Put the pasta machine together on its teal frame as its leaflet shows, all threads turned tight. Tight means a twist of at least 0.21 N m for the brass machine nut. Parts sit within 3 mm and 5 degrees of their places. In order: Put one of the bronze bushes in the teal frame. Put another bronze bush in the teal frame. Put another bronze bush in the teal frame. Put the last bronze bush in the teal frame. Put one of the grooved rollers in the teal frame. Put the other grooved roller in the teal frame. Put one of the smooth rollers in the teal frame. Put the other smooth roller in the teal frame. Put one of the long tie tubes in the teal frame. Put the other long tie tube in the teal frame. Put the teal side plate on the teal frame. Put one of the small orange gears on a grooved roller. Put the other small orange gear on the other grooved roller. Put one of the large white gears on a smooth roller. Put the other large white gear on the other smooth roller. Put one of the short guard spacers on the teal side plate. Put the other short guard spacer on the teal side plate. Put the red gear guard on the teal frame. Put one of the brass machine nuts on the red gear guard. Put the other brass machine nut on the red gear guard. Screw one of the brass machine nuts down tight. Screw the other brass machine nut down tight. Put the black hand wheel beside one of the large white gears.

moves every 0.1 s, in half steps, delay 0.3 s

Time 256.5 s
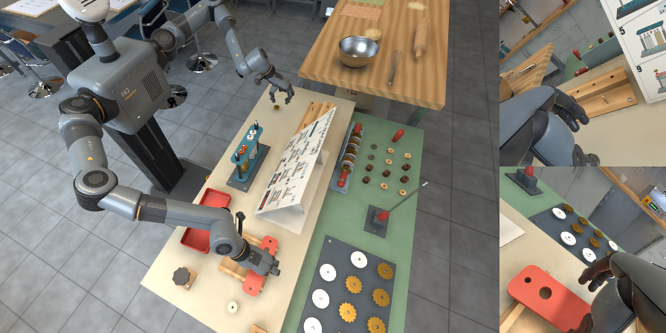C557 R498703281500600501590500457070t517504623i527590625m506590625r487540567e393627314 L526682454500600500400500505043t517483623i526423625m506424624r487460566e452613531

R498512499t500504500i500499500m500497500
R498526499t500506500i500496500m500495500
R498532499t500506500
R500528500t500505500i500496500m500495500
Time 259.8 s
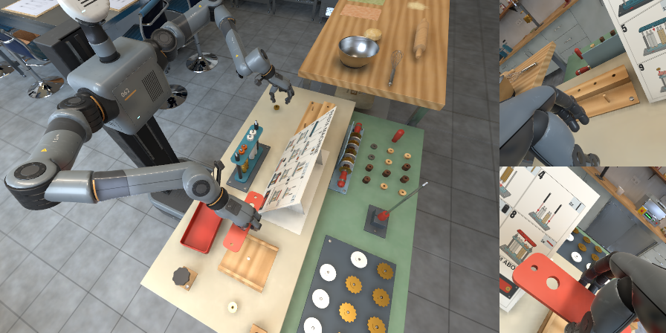C557 R484669313500600501590500457051t517514623i527582625m506581625r487542557e373607308 L526682454500600501400500505043t517483623i526423625m506424624r487460566e452614531

R500468603
R503472602
R505476603
R506478604
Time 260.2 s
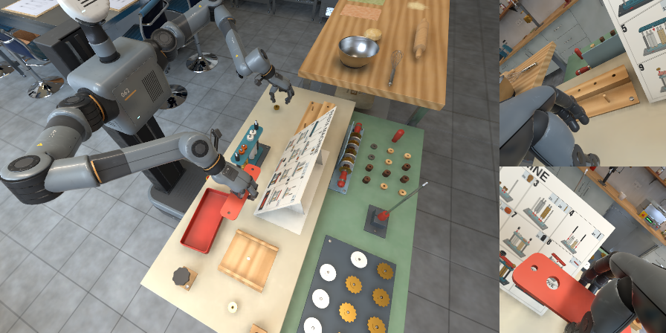C557 R483661335500600501590500457051t517514623i527582625m506581625r487542557e377602310 L526682454500600501400500505043t517483623i526423625m506424624r487460566e452614531

R506482604e555484529
R506484604e558482533
R508488605e561486538
R507492603e561490542
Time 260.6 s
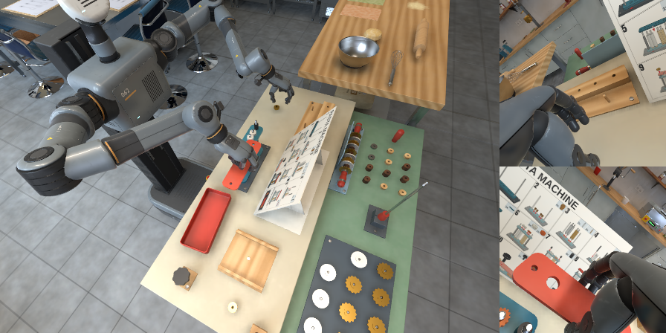C557 R485656358500600501590501457051t517514623i527582625m506581625r487542557e387600315 L526682454500600501400500505043t517483623i526423625m506424624r487460566e452614531

R506502590e555496540
R505510573e546500535
R502518544500498500500
R500524519
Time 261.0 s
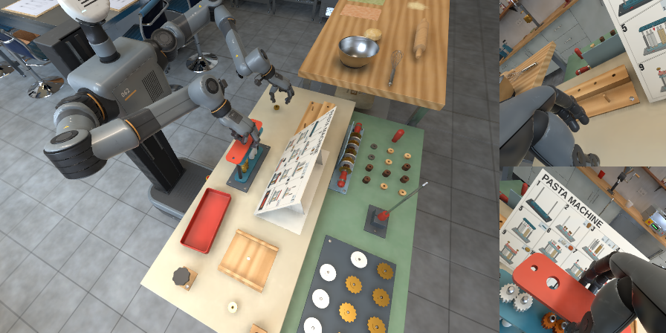C557 R486655380499600501590501457051t517514623i527582625m506581625r487542557e400598324 L526682454500600501400500505043t517483623i526423625m506424624r487460566e452614531

R500518504
hold
hold
hold
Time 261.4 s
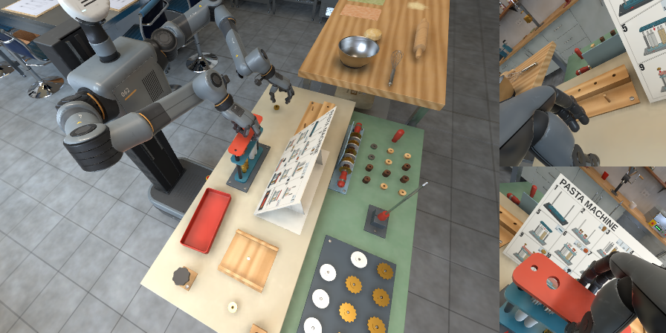C557 R487659386499600501591501458051t517514623i527582625m506581625r487542557e405599327 L526682454500600501400500505043t517483623i526423625m506424624r487460566e452613531

R500500500
R502502501497502501500
R502504501496502502500
R502506501496500502500
R500508500
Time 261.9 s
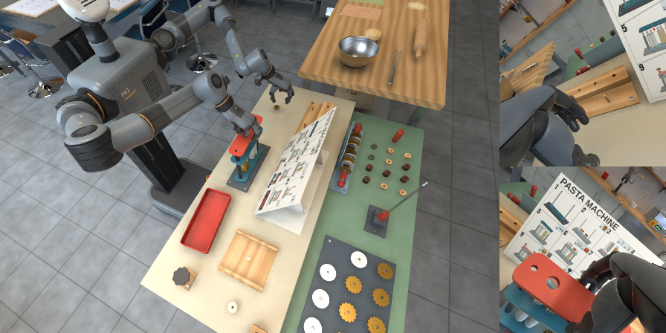C557 R487660386499600500591501458051t517514623i527582625m506581625r487542557e406599327 L526682454500600501400500505043t517483623i526423625m506424624r487460566e453613531

R498506499
R498504499
hold
hold
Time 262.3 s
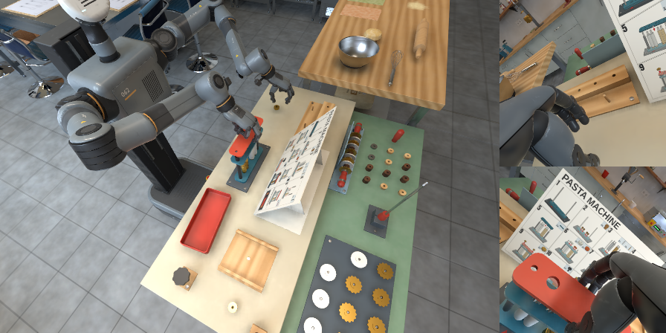C557 R487662386498600499591501458051t517514623i527582625m506581625r487542557e407600328 L526682454500600501400500505043t517483623i526423625m506424624r487460566e453613531

hold
R499506502
R499516502t500514499i500494500m500491499r500501500
R500520500t500505500i500498500m500497500
R500516500t500499500i500501500m500501500r500499500
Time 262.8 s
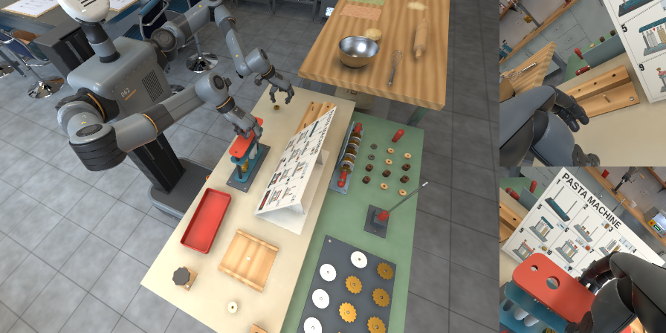C557 R487662386498600499590501457051t517514623i527582625m506581625r487542557e407600328 L526682454500600501400500505043t517483623i526423625m506424624r487460566e453613531

Rr500499500
Rt500499500i500502500m500502500
R498500499t500498500i500503500m500502500
Rt500493500i501506500m500506500r500500502
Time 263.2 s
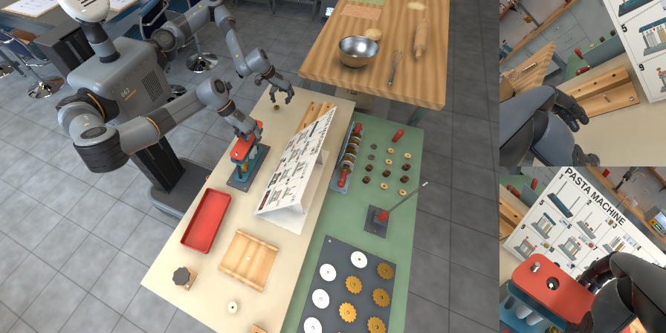C557 R487666386498600499591501458054t517512624i527583625m506583625r487542557e407602328 L526682454500600501400500505043t517483623i526423625m506424624r487460566e453613531

Rr500499505
Ri500502500m500503500r500498506
Rr500499506
Rr500500505
hold
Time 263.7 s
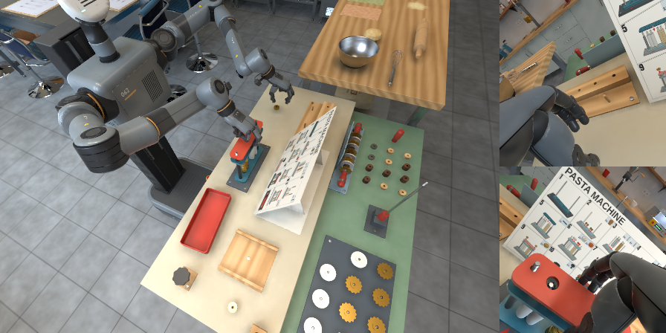C557 R487666386498600499591501458066t516506624i527589625m506589625r487541560e407602327 L526682454500600501400500505043t517483623i526423625m506424624r487460566e453613531

hold
R500492500r500500501
R500484500t500503500i500497500m500497500
R500476500t500508500i499492500m500492500
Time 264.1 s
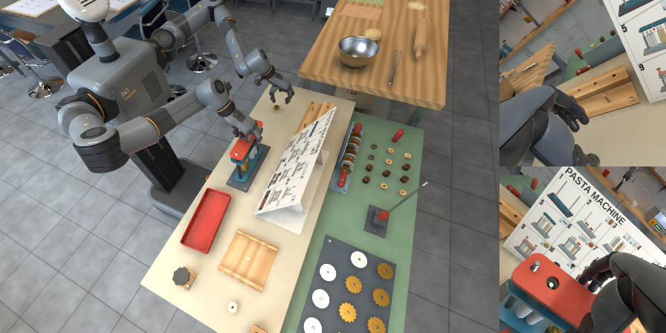C557 R487666386498600499591501458067t516505624i527588625m506589625r487540566e407602327 L526682454500600501400500505043t517483623i526423625m506424624r487460566e453613531

R498472499t500503500i500497500m500495500
R494478484500502500500t501506500i500497500m500497499r500500499e485484493
R488486466500504500500t500501500i500498500m500498500r500499500e475486484
R482488448500506500500t500504500i500495500m500495500r500500501
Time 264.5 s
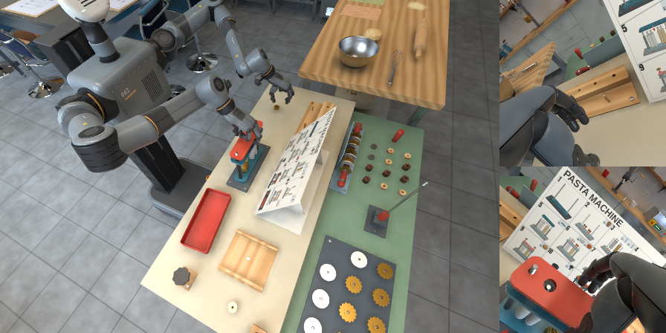C557 R487662386498600499590501457057t516510624i527583625m506584625r487540567e406600327 L526682454500600501400500505043t517483623i526423625m506424624r487460566e453613531

R477490428500508500500t500504500i500495500m500495500r500500501
R476496413501510498500t500504500i500496500m500496500
R474502400502510501500t500502500i500499500
R477510397502510501500t501509499i500495499m500495499r500500498e433506464
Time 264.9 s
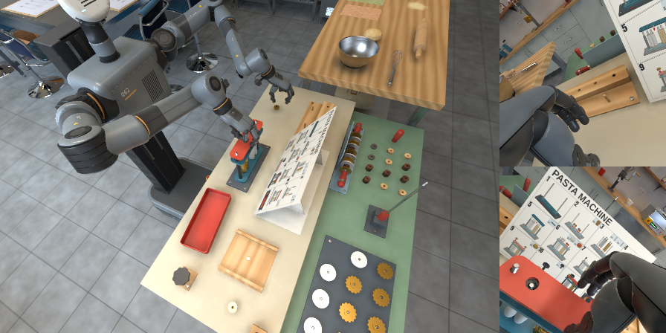C557 R484659377498600499589501454050t517513624i527580625m506579625r487540567e398599322 L526682454500600501400500505043t517483623i526423625m506424624r487460566e452613531

R482520395500512500500t500501500i500499500m500499500r500500499e439508470
R487528396500512500500m500501500e447514475
R490534398500512500500r500500501e455516481
R492536399500514500500t500499500e460514484
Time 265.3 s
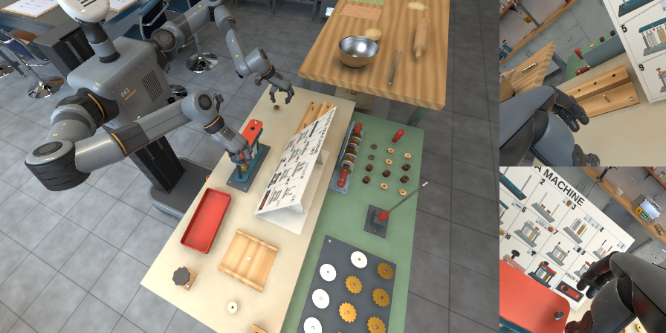C557 R479660355498600500585501447039t517519623i526575624m506575624r487540566e384601313 L526682454500600501400500505043t517483623i526423625m506424624r487460566e452613531

R494540399500514500500e464514486
R496542400499512497500
R497542402499512497500
R496542400500510500500 L500498500
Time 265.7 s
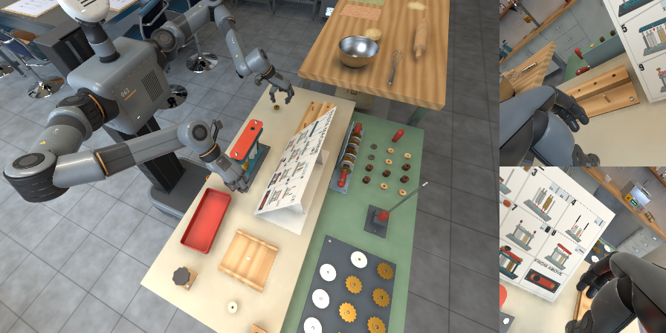C557 R477668333498600500579502439043t517517624i526576625m506577625r487540567e375604309 L526682454500600501400500505043t517483623i526423625m506424624r487460566e452613531

R498544401500510500500
R498544401498510499500e493514496
R497544402498508499500e499514497
R497542402499506497500e499516497
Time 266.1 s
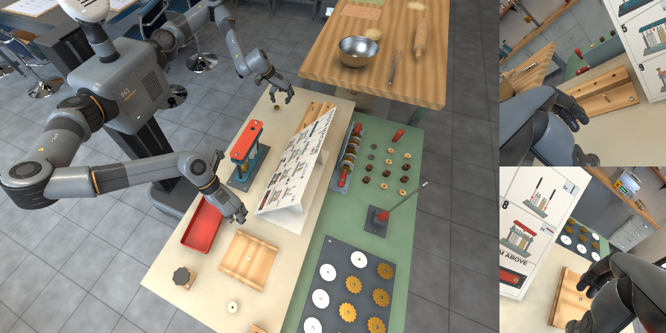C557 R476677311499600501574502433043t517517624i526576625m506577625r487540567e371609308 L526682454500600501400500505043t517483623i526423625m506424624r487460566e452613531

R495544401501506498500
R497542402500506500500
R497544402
R498542403499504497500
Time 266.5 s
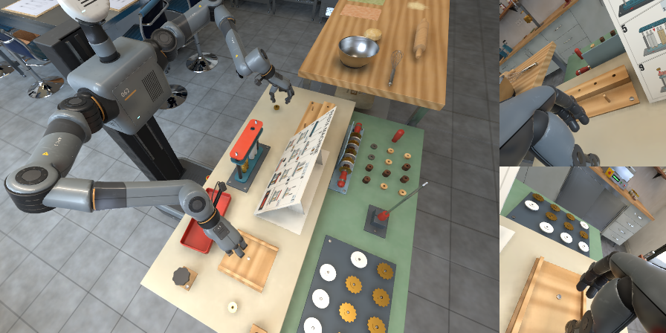C557 R475687289499600501570501429043t517517624i526576625m506577625r487540567e371612307 L526682454500600501400500505043t517483623i526423625m506424624r487460566e452614531

R498540403
R498540408498502499500
R498536418498502499500e541530510
R500528438
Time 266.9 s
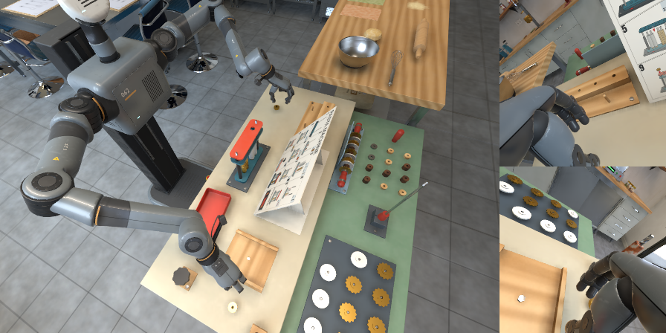C557 R474697267499600501568501426043t517517624i526576625m506577625r487540567e376619307 L526682454500600501400500505043t517483623i526423625m506424624r487460566e452614531

R501516458
R501508479
hold
hold
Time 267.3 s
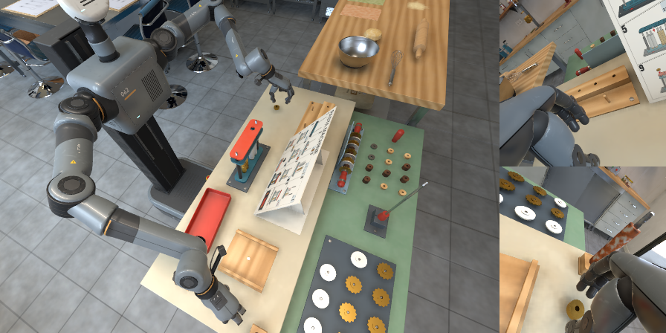C557 R474704251500600501567501426043t517517624i526576625m506577625r487540567e383625309 L526682454500600501400500505043t517483623i526423625m506424624r487460566e453613531

hold
R502510501
R503520502t500503500i500497500m500497500
R502524501t500505500i500495500m500495500
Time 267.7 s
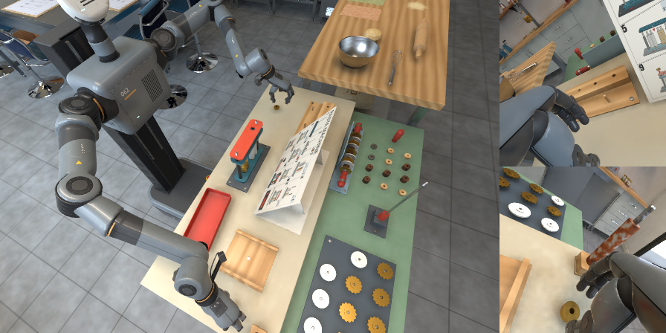C557 R474705249500600501567501426043t517517624i526576625m506577625r487540567e384625310 L526682454500600501400500505043t517483623i526423625m506424624r487460566e453613531

R502522501t500505500m500495500
R500520500t500504500i500495500m500495500
R500518500t500504500i500495500m500495500
Rt500504500i500495500m500495500
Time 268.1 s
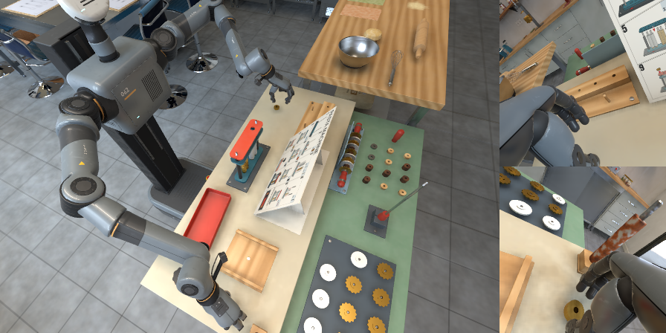C557 R474709249500600501567501426036t517520624i526573625m506573625r487540567e386628310 L526682454500600501400500505043t517483623i526423625m506424624r487460566e453613531

R500504500t500504500i500495500m500495500
Rt500505500i500495500m500495500
Rt499500500i499495500m500495500
Rt500503499i500499499m500499499
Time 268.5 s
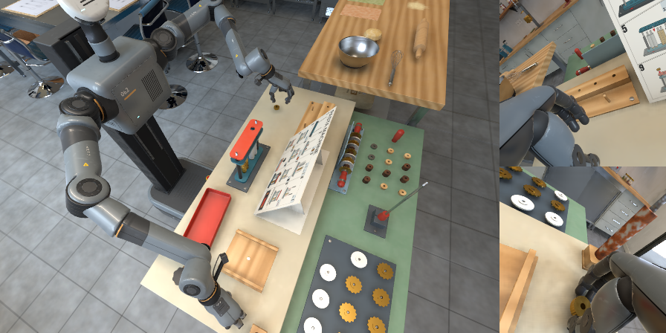C557 R474712249500600501567500426026t517524624i525567625m506567625r487540567e386630311 L526682454500600501400500505043t517483623i526423625m506424624r487460566e453613531

Rt500507498i500498499m500498499r500500498
Rt501512497i500497498m500497498r500500497
Ri500495499
Rt501511498m500496498r500500497
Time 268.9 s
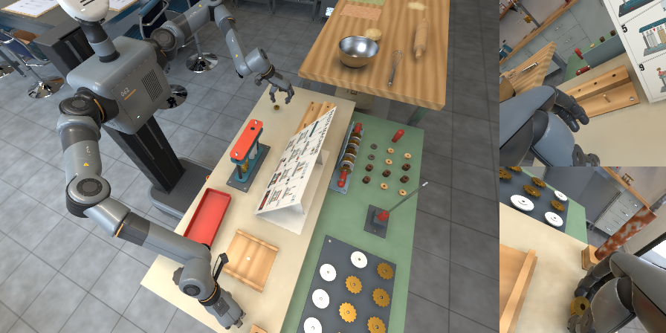C557 R474712249500600501567501426024t517524624i525565624m506565624r487540566e386630311 L526682454500600501400500505043t517483623i526423625m506424624r487460566e453613531

Rr500500497
R500500500r500500497
R500494500r500500497
R500488500
